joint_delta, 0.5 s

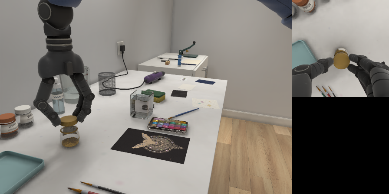R joints -11 124 -24 84 -56 36 -62, 522 -936 89, 1 0 -100, -89 45 0, 38, tips 0 -30 176, 15 31 178, -15 31 178. Torso joints 448. Camera 949 -542 338, -88 -34 -33, -37 93 2

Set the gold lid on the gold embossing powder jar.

R494493501499505493501485t500505499i500495499m500496499
